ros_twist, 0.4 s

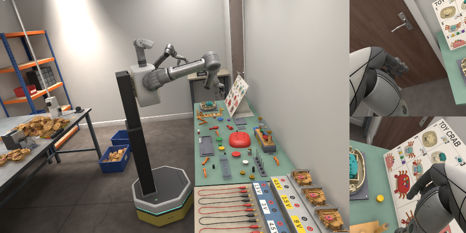R 650 -16 168, 1 1 -100, 85 52 2, 37, tips 13 14 134, 16 87 135, 7 47 80, -11 43 71. L 499 454 378, 0 0 -100, -100 0 0, 104, tips 9 10 133, 25 -112 135, 7 -113 135, -11 -113 131. Base. Camera -144 -1706 807, 20 90 -38, 95 -27 -15

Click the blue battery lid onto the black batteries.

right_twist: {linear: {x: 0.071, y: -0.276, z: 0.001}, angular: {x: 0.01, y: 0.00, z: -0.80}}
right_gripper: {position: 0.038}
right_thumb: {thumb_x: 0.000, thumb_y: 0.000, thumb_z: 0.000}
right_index: {index_x: 0.000, index_y: 0.000, index_z: 0.000}
right_middle: {middle_x: 0.000, middle_y: 0.000, middle_z: 0.000}
right_ring: {ring_x: 0.000, ring_y: 0.000, ring_z: 0.000}
left_twist: {linear: {x: 0.000, y: 0.000, z: 0.000}, angular: {x: 0.00, y: 0.00, z: 0.00}}
left_gripper: {position: 0.104}
left_thumb: {thumb_x: 0.000, thumb_y: 0.000, thumb_z: 0.000}
left_index: {index_x: 0.000, index_y: 0.000, index_z: 0.000}
left_middle: {middle_x: 0.000, middle_y: 0.000, middle_z: 0.000}
left_ring: {ring_x: 0.000, ring_y: 0.000, ring_z: 0.000}
cmd_vel: {linear: {x: 0.000, y: 0.000}, angular: {z: 0.000}}
